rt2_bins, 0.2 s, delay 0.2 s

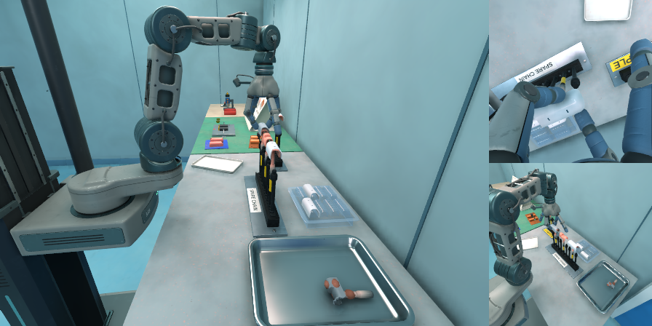R 540 182 240, 0 0 -100, 96 26 0, 26, tips 0 -23 158, 107 0 151, 0 22 158, -107 0 151. Base. Camera 381 -592 435, 11 91 -40, 99 -12 0

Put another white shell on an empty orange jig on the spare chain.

0 128 128 125 128 128 128 237 128 128 128 128 128 128 128 128 128 128 128 128 128 128 128
